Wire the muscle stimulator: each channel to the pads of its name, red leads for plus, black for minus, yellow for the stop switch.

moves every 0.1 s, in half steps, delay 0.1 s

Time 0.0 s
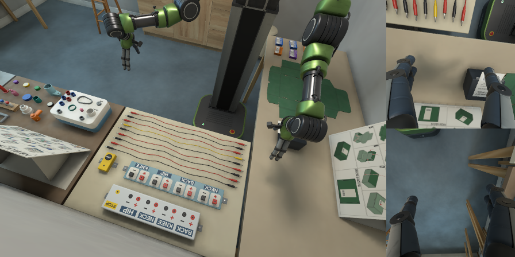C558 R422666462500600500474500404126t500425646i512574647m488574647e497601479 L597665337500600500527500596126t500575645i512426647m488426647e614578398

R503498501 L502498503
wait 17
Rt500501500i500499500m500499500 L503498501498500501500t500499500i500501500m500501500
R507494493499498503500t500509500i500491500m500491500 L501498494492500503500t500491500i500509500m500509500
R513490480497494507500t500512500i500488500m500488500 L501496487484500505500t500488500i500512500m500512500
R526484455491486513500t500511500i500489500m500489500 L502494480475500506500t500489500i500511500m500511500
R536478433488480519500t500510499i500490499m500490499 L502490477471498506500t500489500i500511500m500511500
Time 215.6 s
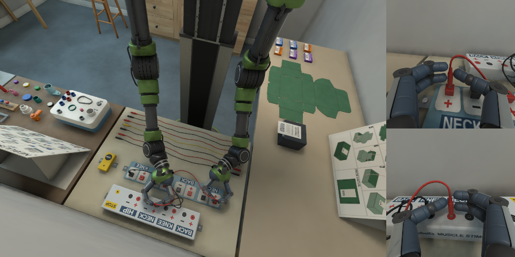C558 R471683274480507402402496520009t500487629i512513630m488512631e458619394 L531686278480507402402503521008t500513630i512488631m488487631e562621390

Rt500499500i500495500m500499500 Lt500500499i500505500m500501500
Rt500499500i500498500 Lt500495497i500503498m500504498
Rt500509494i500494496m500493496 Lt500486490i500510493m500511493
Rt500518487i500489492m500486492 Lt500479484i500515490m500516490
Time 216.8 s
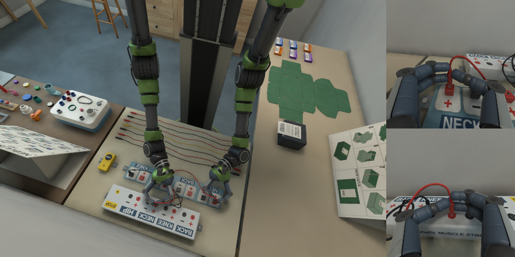C558 R472683274480507402402497520001t500491627i512508629m488510631e458619394 L531686278480506402402503521002t500509628i512491630m488490630e562621390

R498524508 L504524510502500499500t500481485i500516490m500517490
R496528509 L504528510t500480484i500517490m500518489
R496528509 L504528507
hold
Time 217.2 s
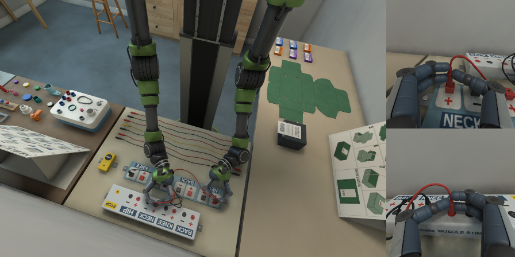C558 R472684275480505402402497520001t500491627i512508629m488510631e458618391 L532687279479505402402504521002t500509628i512490630m488490631e562621388

R498514508 L503512505
R497504507i500485491 L502502503
R498502504t500513491i500490494m500488492 L501500502t500486490i500511493m500512492
R498500504t500501498i500500499m500498497 L500498500t500498498i500501498m500502497
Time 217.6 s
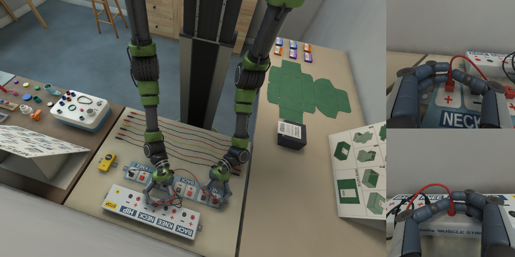C558 R472685274480506402402497520001t500491627i512508629m488510631e458619391 L532688279479506402402504521002t500509628i512491630m488490631e562621388

Rt500492502i500507501m500505500 Lt500507501i500494500m500494499
Rt500491502i500509501m500506500 Lt500509501i500493500m500493499
Rt500491502i500509501m500506500 Lt500509502i500493501m500493500
Rt500495501i500504500 Lt500505501m500497500
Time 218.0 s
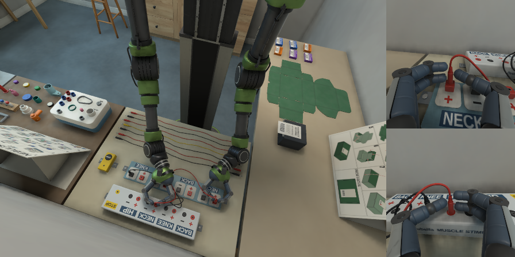C558 R471685275480507402402497520011t500485628i512513630m488514630e458619393 L532688279480507402402504521011t500514629i512487630m488486630e562621389

R501496502t500499501i500501500m500501500 Lt500501500i500499500
Lt500499500m500501500
hold
Rt500501500 L501498502
R500490500e501490497 L501488502e499490498
R500472500e501472497 L501472502e499474498
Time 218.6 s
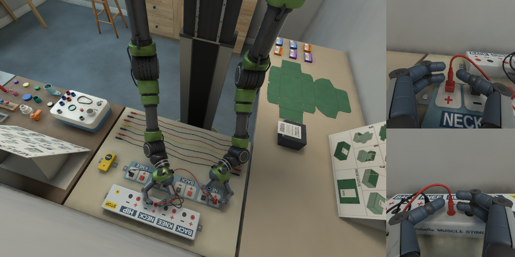C558 R472685275480507402402496520018t500482630i512517630m488517631e458619393 L532688279480507402402504521018t500518630i512483631m488484630e562621389

R499452503e500458500 L499454503e500458500
R499440503e499450506 L499442503e500448504
R499438503e498448508 L499438503e500446504
R499444503e500448500 L499444503e500448500
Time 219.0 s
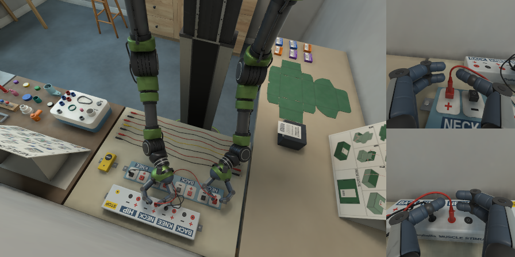C558 R472679274480507402402496520018t500482630i512517630m488517631e458613394 L532683279480507402402504521017t500518630i512483631m488484630e562615390

R499458503e501448487 L498458501e501452490
Re502464485 L498476501
R500490500
L501498502
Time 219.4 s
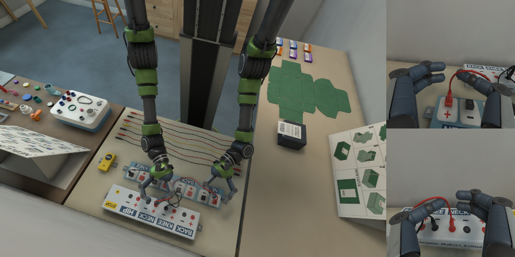C558 R471671275480507402402496520017t500482630i512517630m488517631e458605393 L532674279480507402402504521017t500518630i512483631m488484630e562607389

hold
hold
Rt500500499
R499498506 L499498503499502498500
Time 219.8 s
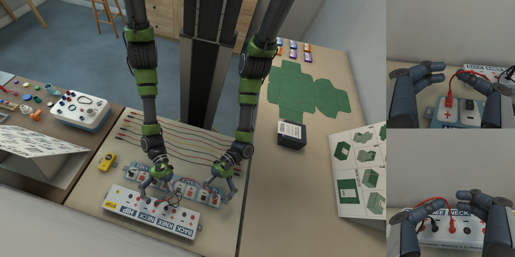C558 R471670274480507402402496520017t500482630i512517630m488517631e458604393 L532674279480507402402504521017t500518630i512483631m488484630e562607389

R490498514498496504500 L500496504498506497500
R478500528495492508500 L501496509497510492500
R459500547493486511500 L503494517499518487500
R446500564491482515500 L504494521498524482500
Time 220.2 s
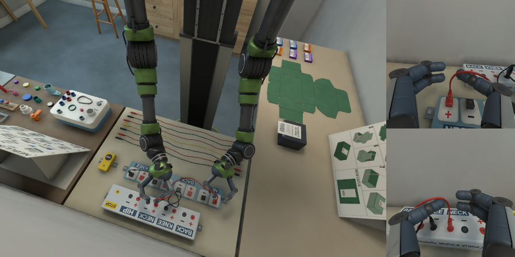C558 R471670275481506402402495519017t500482629i512517630m488517631e457605395 L532674279478507403403505523017t500518630i512483631m488484630e562607389

R436500578493478519500 L506494525500528477500
R432500583495478522500t500500501 L506496525498530475500
R430500584498478523500 L506496525502530473500
R430502584503480524500 L505496523502530473500
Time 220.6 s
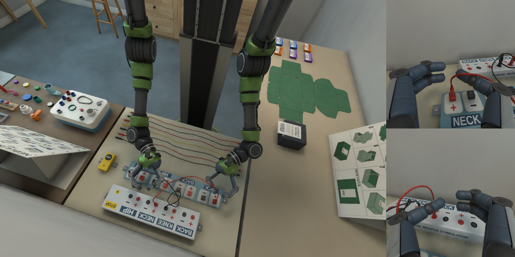C558 R462670286492500400401487508018t500482629i512517630m488517631e455606405 L532673282465509407408516536017t500518630i512483631m488484630e560606391

R432502583507480526500 L504496521504530472500t500499499
R433502582513482528500 L506496520504530472500
R436502578516482530500 L506496520504530469500
R438502574521484529500 L506496520506528468500
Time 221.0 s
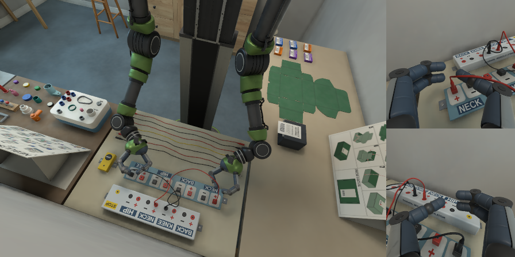C558 R449671302506503400405471494018t500482630i512517630m488517631e457607415 L532673287449518416422531554017t500517629i512483631m488484630e559606392

R440502570524486530500 L503496520506528468500
R444502568526488531500 L504496518506528468500
R448500563528490530500 L503496517506526468500
R450500560530490529500 L503496517506526468500t500500501
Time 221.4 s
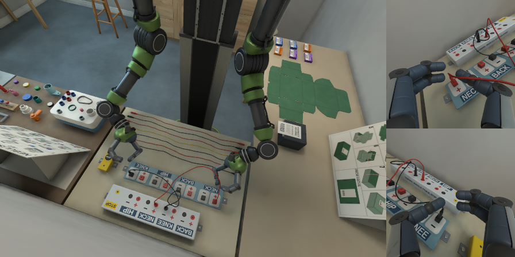C558 R440671313513516402411458482018t500482630i512517630m488517631e462606421 L533673290441529425437542565017t500517629i512483631m488484630e559606393

R454502555531490528500 L503496517508526467500
R458504550533488526500 L503498517508524467500
R465508543535488525500 L505498516508524467500
R472514539535486523500 L507500515508522467500
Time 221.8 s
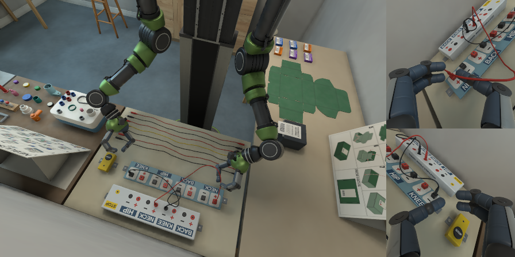C558 R431673325515538409422448466018t500482630i512517630m488517631e466606423 L534673293437546437459550576017t500517630i512483631m488484630e559606393

R477520535537486522500 L512504516509522466500
R478522533536484520500 L518510517511520465500
R481524531536484520500 L523518518514516465500
R481524531535484518500 L531522519515514464500
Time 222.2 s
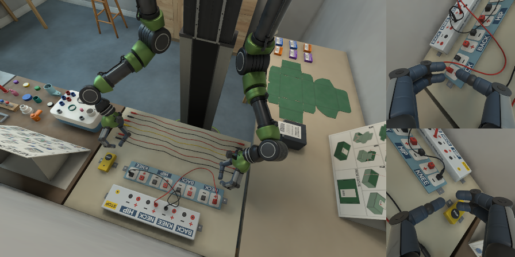C558 R426676332516559421432448448018t500482630i512517630m488517631e465606422 L535674296441561448480552583017t500517630i512483631m488484630e560606392

R484524531537486517500 L533526519518512465500
R484524531537486517500 L538528519520512464500
R485522528539486518500 L537528522520512464500
R485522528539486518500 L537528522522512463500
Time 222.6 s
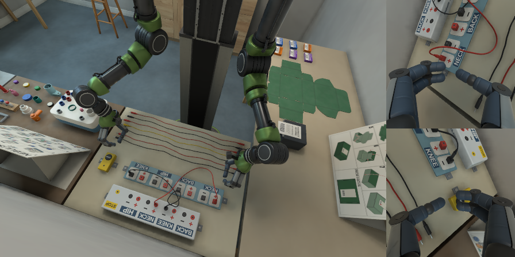C558 R423680336515574434442453434018t500482630i512517630m488517631e462606420 L540678299450575457496547588017t500517630i512483631m488484630e561606390

R485522528539486518500 L536528520520512464500
R485522528538486519500 L533528519522510463500
R486524530537486517500 L533528519521510466500
R489526531538488516500 L532528520523510465500
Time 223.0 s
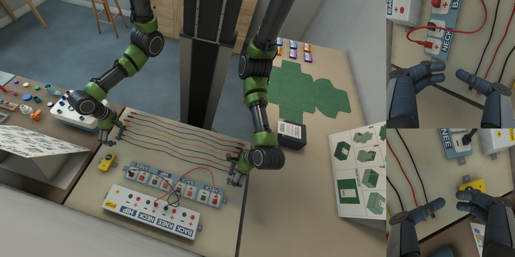C558 R420685342512588455452465419018t500482630i512517630m488517631e458607416 L547684302465589470511535593017t500517630i512483631m488484630e562607386

R490528532539488513500 L532532525524510466500
R492530533541488512500 L530534526525510468500
R494530532540488511500 L526534526526510470500
R495528529537490510500 L524532523524510473500
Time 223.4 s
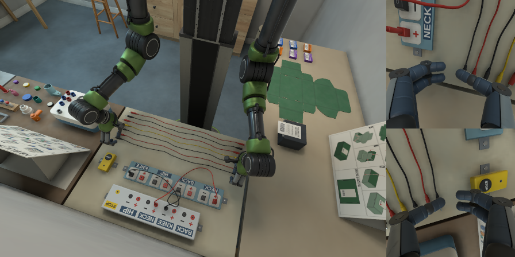C558 R418690347506597477461481410018t500482630i512517630m488517631e454607411 L553689306483597484522519596017t500517630i512483631m488484630e561607380

R496522524529492508500 L517524520519508478500
R498514515520494506500 L514516515515506486500
L506508510
hold
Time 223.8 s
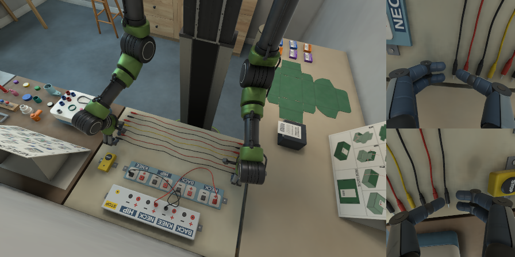C558 R417695353501600498468499405018t500482630i512517630m488517631e451606406 L557695310499600499530501595017t500517630i512483631m488484630e561606374

hold
hold
hold
R499514503500498500500 L501514502
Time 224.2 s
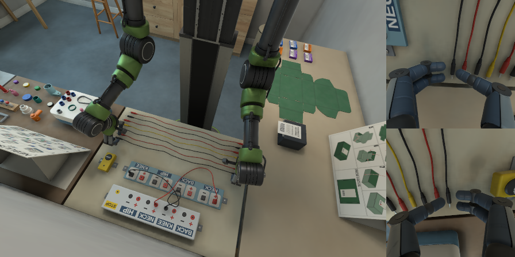C558 R417695353501600500468500405018t500482630i512517630m488517631e451606405 L558695311500600501530499595017t500517630i512483631m488484630e561606373

R500526504500496500500 L501526502
R500532504 L502532503
R501526502 L501526502
R501520502 L501520502
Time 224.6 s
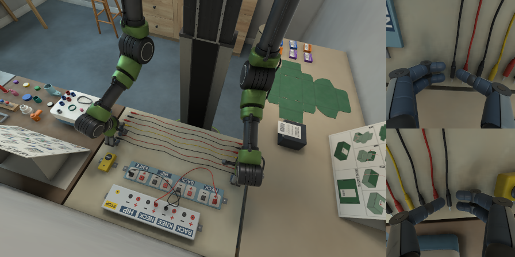C558 R417698353501600500470501405018t500482630i512517630m488517631e450606404 L558698311500600501530499595017t500517630i512483631m488484630e561606371

R501514502 L501514502
R500514504 L500514504
R501516506 L501516506t500501500
R500518504 L500518504
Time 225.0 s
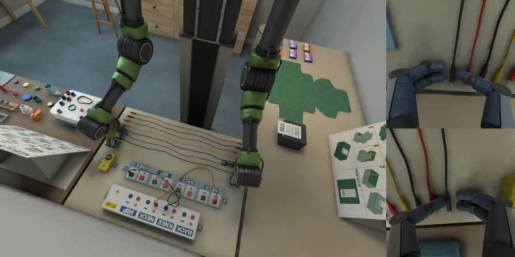C558 R417702353501600501470501405017t500483629i512517630m488517631e449606403 L558701311500600501530499595016t500516629i512483631m488484630e560606370

R501518502t500502501i500496500m500496500 L499520503t500498501i500504500m500504500
R501518502t500503502 Lt500498502
Ri500496501m500496501
Ri500496501m500496501 L499518503t500498502i500504501m500503501
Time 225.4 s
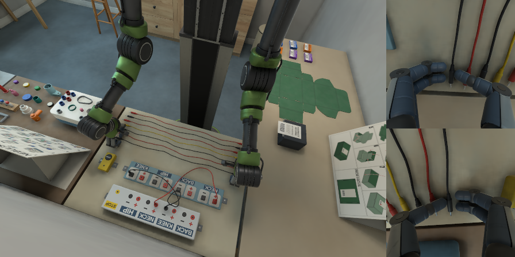C558 R417702354500600501470501405012t500485627i512515630m488514629e449606402 L558702311500600501530500595012t500514627i512486629m488486629e560606369

Rt500502502i500496501 Lt500499503m500503502
Ri500496501m500496501 Lt500499503i500503502m500503502
Rt500497502i500496501 Lt500504503i500503502m500503502
Rt500497502i500501501m500501501 Li500503501m500498501
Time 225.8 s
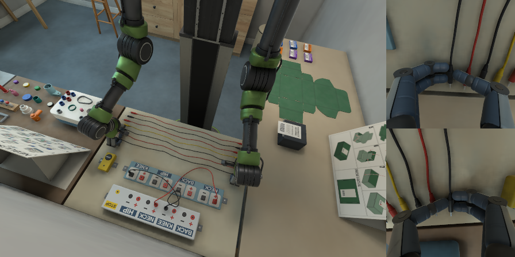C558 R417702354500600500470500405005t500488627i512511629m488511629e449606402 L558702311500600500530500595006t500512627i512489629m488489629e560606369

Rt500499501i500500501m500500501 Li500504501
Rt500502501i500499500m500499500
Rt500503500 Li500499501m500499501
Lt500501502i500500501m500501501
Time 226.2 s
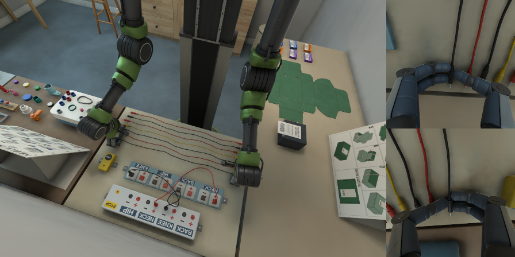C558 R417702353500600500470500405005t500487626i512510629m488510629e449606402 L558702311500600500530500595006t500513626i512492629m488489629e560606369

Lt500499501i500501500m500503500
Lt500498501
hold
R502510503 L500512504
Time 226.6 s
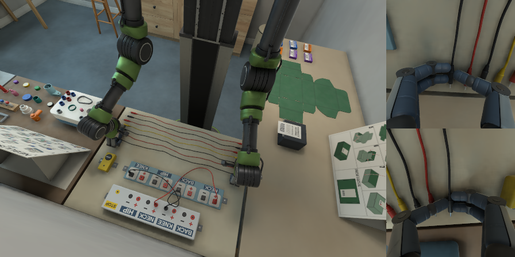C558 R417702353500600500470500405004t500488626i512510628m488510628e449606402 L558702311500600500530500595005t500513626i512492628m488490628e560606369

R502506503 L500508504t500499501
R502504503 L500504504
R502502503
L500502504
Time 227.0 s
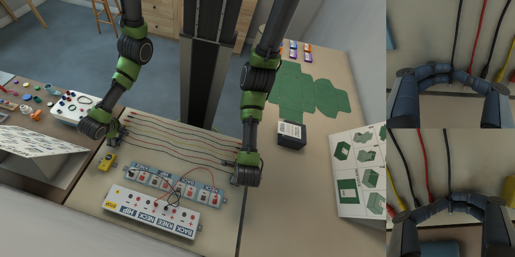C558 R417702353500600500470500405004t500489626i512510629m488510629e449606402 L558702311500600500530500595004t500512626i512492628m488490628e560606370

R502500503i500498500m500498500 L500500504
R502498503t500502500 Lt500498500i500502500
R502496503i500498499 L500498504m500503500
R500490504t500503499m500497499 L500490504i500503499m500503499
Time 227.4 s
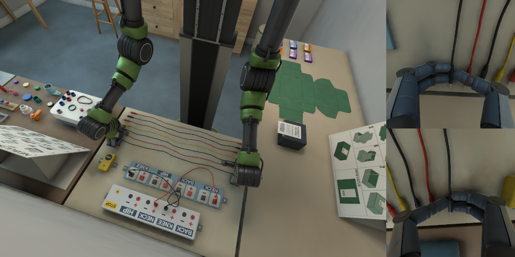C558 R417702353501600500470500405004t500489627i512510629m488510629e450606403 L558702311500600501530500595005t500512627i512492629m488490629e560606370

R499480503i500497499 L500480504
R499466503 L501464502t500497499
R501456502t500503499 L501456502
R501464502 L501464502
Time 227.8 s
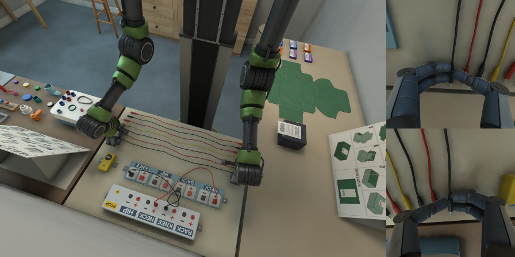C558 R417699354501600500470501405004t500489627i512509630m488510630e450606404 L558699311500600501530499595004t500513627i512492629m488491630e561606372

Rt500504499 Lm500503499
Rm500497499
L500500500
hold
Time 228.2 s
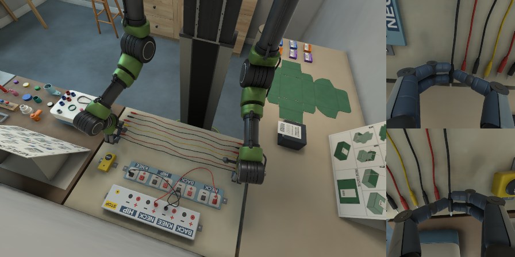C558 R417695354501600500470501405003t500489628i512509630m488510630e451606406 L558694312500600501530500595004t500512627i512492629m488491630e561606374

Rt500504498i500496498m500496498
hold
R501496502497500499500t500509494i500492496m500492495 L500498500498500501500
R503492498493502500500t500516488i500487493m500486492 L499492498494498506500
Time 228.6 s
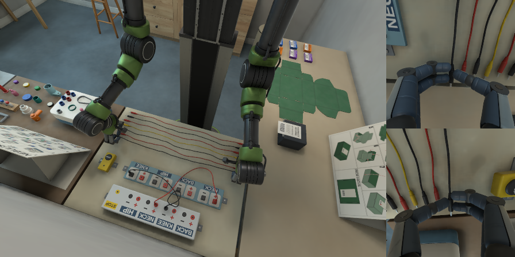C558 R417695354501600500470501405003t500489628i512509630m488510630e451606406 L558695311500600501530499595004t500512627i512492629m488491630e561606374

R506484491485504498500t500518486i500485491m500484491 L497486495489494512500
R507476484476506496500t500515489i500487492m500486492 L492476491481490519500
R512468481467508492500t500514491 L490468488475488525500
R512462478462508493500t500514490i500486491 L488462484473486529500
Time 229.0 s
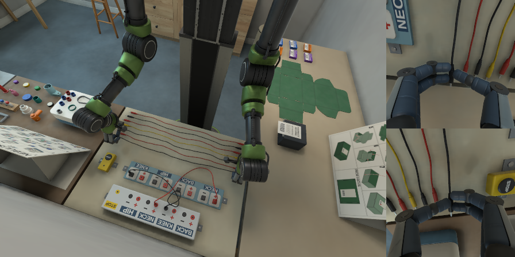C558 R418693352501600495469496405000t500492626i512508630m488509630e453607409 L557693310496600497528504596004t500512627i512492629m488491630e561607377

R516460476461508491500t500515489m500485491 L486460485472486531500
R519460474462508488500 L485462483472484534500
R524466471463508486500 L483466485473484536500
R531470471463506483500t500516488i500485490m500484490 L482472486476484536500
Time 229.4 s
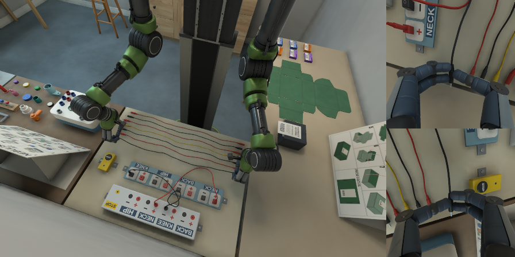C558 R420687348505596474464477410000t500492626i512508630m488509630e458607416 L555687307480596481518523596004t500512628i512492629m488491630e562607386

R536476470463506483500 L479476489478484537500
R539478471464506480500t500517487i500484489m500483489 L479480489478484537500
R541480472466506479500 L479482492478482537500
R543480471465506477500 L479482492478482537500
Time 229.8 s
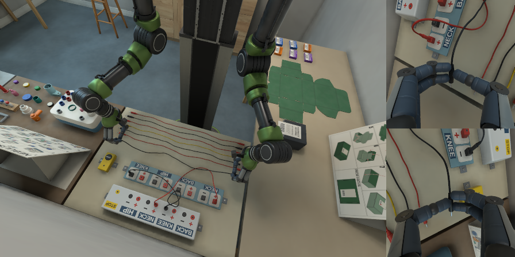C558 R426681341513586451456461419000t500492626i512508631m488509630e462606421 L550681304460584463500540592004t500512628i512492629m488491630e560606391

R546480469465506477500 L477482493480482536500
R546480469466508476500 L476482492480482536500
R548478468466508476500 L476482492480482536500
R548480468467508474500 L478482490480480536500
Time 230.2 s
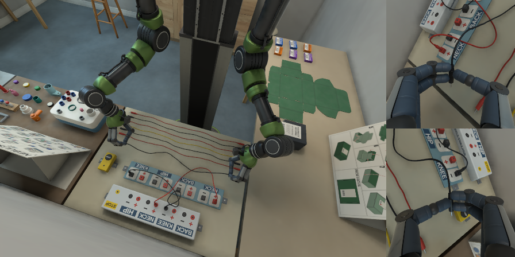C558 R434677335522572434448452430000t500492626i512508631m488509630e464606424 L546678302448569449481548585004t500512628i512492629m488491630e558606396

R550478466467508474500 L476482492480480536500
R550478466467508474500 L475480490478478537500
R551476465467508474500 L473480491478478537500
R553478464469508472500 L473480491480478536500
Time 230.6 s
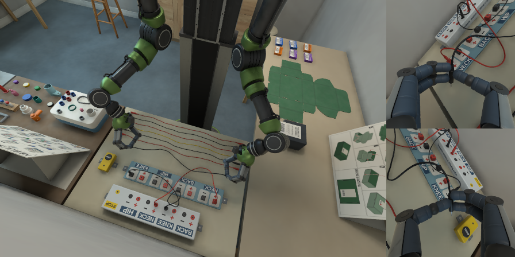C558 R443673328527554420437448443000t500492626i512508631m488509630e466605427 L541675300442550436460551576004t500512628i512492629m488491630e556605399

R551478461470506471500 L472478489480478536500
R549478458473508472500 L471478488480478536500t500496498i500502500
R546478450473508472500 L469478489480480536500
R542482443474510469500 L469480489482480535500
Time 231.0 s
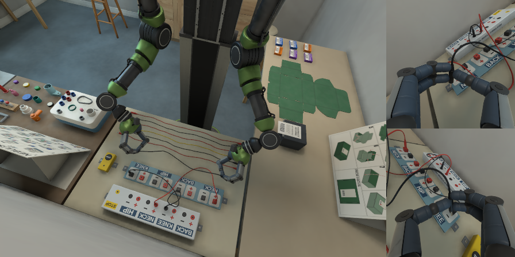C558 R452669321531534411426450455000t500492626i512508631m488509630e465605427 L536670297443529423440549563004t500512627i512492630m488491630e555605401

R536484433475512468500 L469482489485478536500
R529486425477514467500 L469488489486476535500
R525488419480518468500 L470492486489476535500
R523488412483518468500 L469496484492476536500t500498500
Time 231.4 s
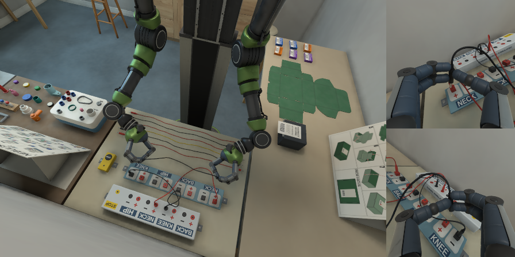C558 R458666311529517406416457466000t500492626i512508631m488509630e460606423 L532667295448512415425541552003t500512627i512492630m488491630e557604402

R524488410487520468500 L468498482495474534500
R523488405490522469500 L463498483498472534500
R524490410493524469500 L463500478501470532500t500498499
R520494415495526470500 L464502473505468530500t500497498i500503499m500503499
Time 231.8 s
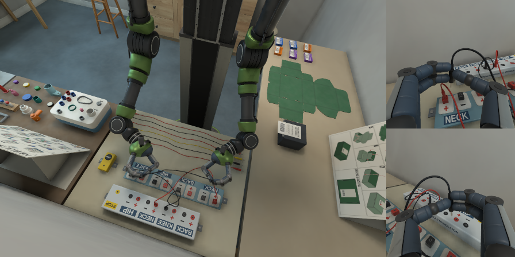C558 R461664296520503402406472480000t500492626i512508631m488509630e455607411 L526666292461499408411526538003t500512628i512492630m488492630e561605401

R514502428500526474500 L473508468509470525500
R507512444505524478500 L480516465513472520500
R503518463507520484500 L489522467513478513500t500497498
R501522478507514489500 L493524478511484507500m500503498
